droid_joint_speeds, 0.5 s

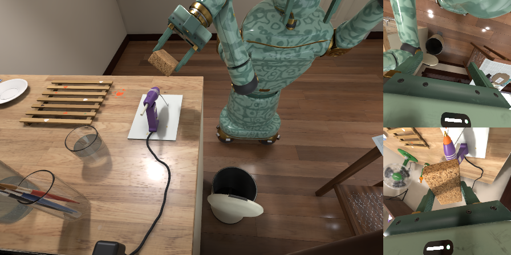R joints 115 -11 22 107 66 138 59, 600 -434 1099, 64 -59 -49, 27 77 -58, 61. L joints 170 -1 -77 64 -114 162 -168, 411 -34 1118, 0 0 -100, 0 100 0, 110. Torso joints 49. Camera 1052 -319 1381, -61 -9 -78, -8 100 -5

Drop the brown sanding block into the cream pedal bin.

[-0.62, 0.02, -0.70, 0.14, 0.30, -0.13, 0.54, 0.54, -0.01, 0.00, 0.00, 0.00, 0.00, 0.00, 0.01, 0.00, 0.001]
